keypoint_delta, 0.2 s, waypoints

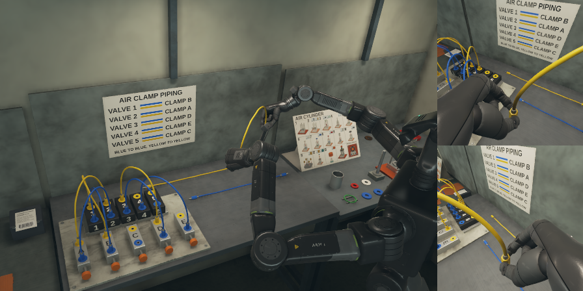R 244 765 1439, -32 78 -53, -86 0 52, 2, tips 16 34 124, 17 58 126, 7 45 63, -10 43 55, -22 42 51. L 116 766 1153, 18 79 59, 96 1 -29, 1, tips 14 -36 124, 15 -60 126, 7 -45 62, -10 -43 56, -22 -42 51. Base. Camera 1110, 3 52 86, 100 -5 0

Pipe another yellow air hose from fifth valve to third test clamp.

R495502499498500503506500498t502517494i502484494m500500500r500500500l501499501 L496503500496499501505499498t501484494i503517494m500500500r500500499l501501500 B529520512
